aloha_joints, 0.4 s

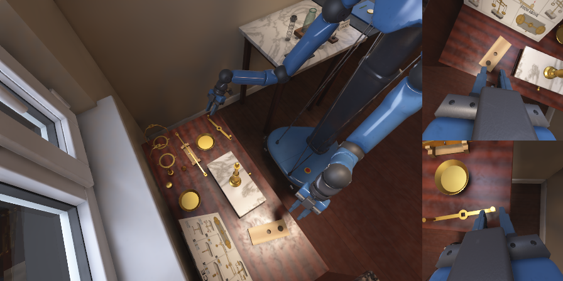R joints 16 19 88 18 -77 -31, 649 -314 67, 54 15 -83, 27 -96 0, 30. L joints 16 24 110 0 -104 0, 604 369 214, 48 15 -86, 28 -96 -1, 27. Torso joints 644. Base. Camera 908 380 1054, -16 -46 -88, -90 43 -6
[0.282, 0.419, 1.925, -0.006, -1.818, -0.002, 0.29, 0.284, 0.331, 1.528, 0.306, -1.351, -0.542, 0.32, 0.644, 0.000, 0.000, 0.000]

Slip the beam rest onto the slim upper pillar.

[0.283, 0.419, 1.926, -0.006, -1.818, -0.002, 0.29, 0.265, 0.359, 1.391, 0.304, -1.242, -0.561, 0.32, 0.644, 0.000, 0.000, 0.000]
